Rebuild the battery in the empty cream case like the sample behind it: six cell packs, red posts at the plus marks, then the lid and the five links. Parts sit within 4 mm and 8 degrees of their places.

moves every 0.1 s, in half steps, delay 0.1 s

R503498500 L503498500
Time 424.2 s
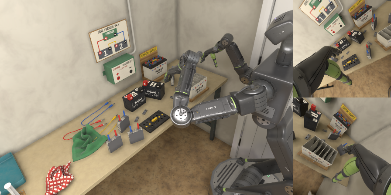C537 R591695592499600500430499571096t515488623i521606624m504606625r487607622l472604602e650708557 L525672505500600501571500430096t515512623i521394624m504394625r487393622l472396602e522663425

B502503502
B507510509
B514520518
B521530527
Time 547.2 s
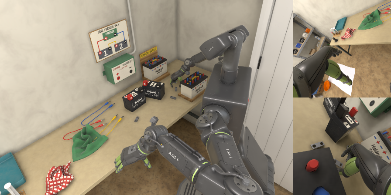C537 R532745602500600500401500510029t515517625i515577625m507544574r490540566l479539559e610656571 L469680378500600500599500489096t515512623i521394624m504394625r487393622l472396602e544631317

R498488499
hold
hold
hold
R500504500t500505500i500495500
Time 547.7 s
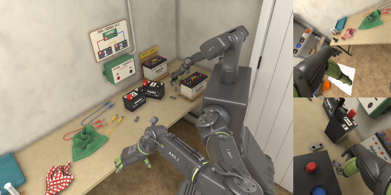C537 R532743602500600499401500510029t515517625i515577625m507544574r490540566l479539559e611655571 L469680378500600500599500489096t515512623i521394624m504394625r487393622l472396602e544631317

R500512500
R497522500501502498500t500505500i500495500
R496532502t500505500i500496500
R498534503t500504500i500496500
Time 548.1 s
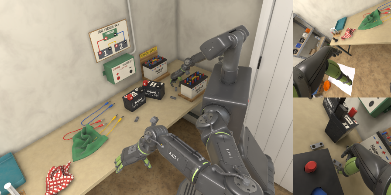C537 R532746602500600500401500511022t515521625i516572625m507544574r490540566l479539559e610656571 L469680378500600500599500489096t515512623i521394624m504394625r487393622l472396602e544631317

R499532502t500505500i500496500
R500522500t500505500i500496500
R500512497t500505500i500495500
R502508497500500500500t500505500
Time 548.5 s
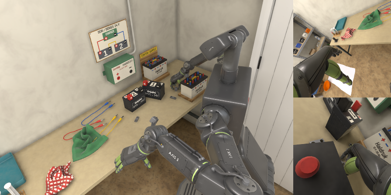C537 R531752603500600500401500511013t515527625i516566625m507544574r490540566l479539559e606658572 L469680378500600500599500489096t515512623i521394624m504394625r487393622l472396602e544631317

Rt500506499i500495500
R503510500t500507500i500494500
Ri500493500
Rt500501499i500498499
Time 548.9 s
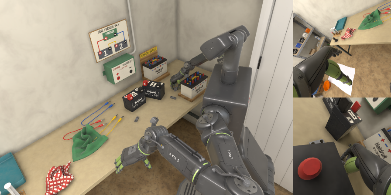C537 R531752603499600500401499511007t515531625i515564626m507544574r490540566l479539559e606659572 L469680378500600500599500489096t515512623i521394624m504394625r487393622l472396602e544631317

Rt500505498i501494498m500500499r500501499l500500499
Rt501508497i502492497m500500497r500500497l500500497
Ri501491498
R507508498500500497500t500506498m500500497r500500497l501500497
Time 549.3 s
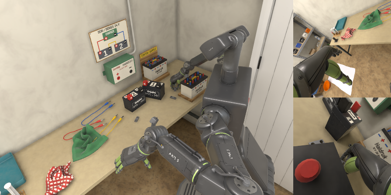C537 R531752603499600500401499511006t515533624i515563626m507544573r490540564l479539558e606659572 L469680378500600500599500489096t515512623i521394624m504394625r487393622l472396602e544631317

Rm500500497r500500497
Rm500500497r500500497l500500498
hold
Rm500500497r500501498l500501498
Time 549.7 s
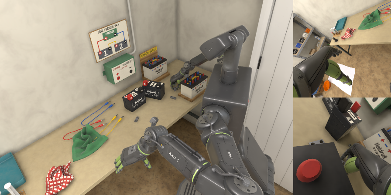C537 R531752602499600500401499512006t515533624i515563626m507544569r490540560l479539555e606659572 L469680378500600500599500489096t515512623i521394624m504394625r487393622l472396602e544631317

R507500500
R507486500t501506499m500500497
R503460500m500500497r499501499l500501499
R500434497
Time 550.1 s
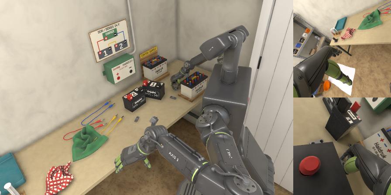C537 R532750603500600500401500511006t515532624i515562626m507544566r490541559l479540553e607658572 L469680378500600500599500489096t515512623i521394624m504394625r487393622l472396602e544631317

R498410499
R498392499i501493498r500501499
R501384498500502500500
R504386495498504499500
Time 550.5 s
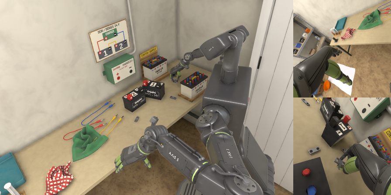C537 R532731602500600500401500511006t515532624i515562626m507544564r490542558l478541552e615653570 L469680378500600500599500489096t515512623i521394624m504394625r487393622l472396602e544631317

R510402487498512499500
R518422479500522500500e548502479
R530448467500534500500e556508472 Le498508499
R540468457498544499500e558508469 Le500496500
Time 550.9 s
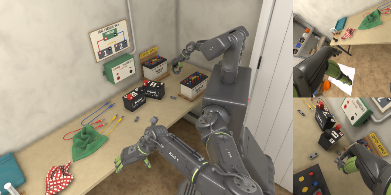C537 R535712599500600500403500524006t515532624i515562626m507544564r490542557l478541552e625652566 L469680378500600500599500489096t515512623i521394624m504394625r487393622l472396602e544631317

R545488449500554500500e556504465
R547506447500558500500e551502465
R542508454500552500500e539502472
R533506462500542500500e528502479
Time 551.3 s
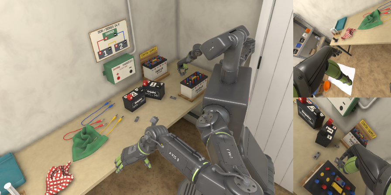C537 R545710589500600500419500559006t515532624i515562626m507544564r490542557l478541552e637653558 L470680378500600500599500489096t515512623i521394624m504394625r487393622l472396602e544631317

R522504474500530500500e518506486
R514504485500518500500e508502493
R505500494500508500500e502502497
R501500498498502499500
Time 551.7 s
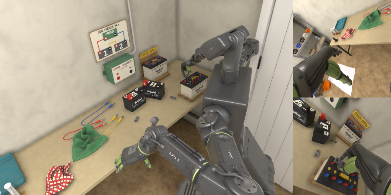C537 R550711584500600501432499573006t515532624i515562626m507544564r490542557l478541552e642654555 L470680378500600500599500489096t515512623i521394624m504394625r487393622l472396602e544631317

hold
hold
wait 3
R497500500
hold
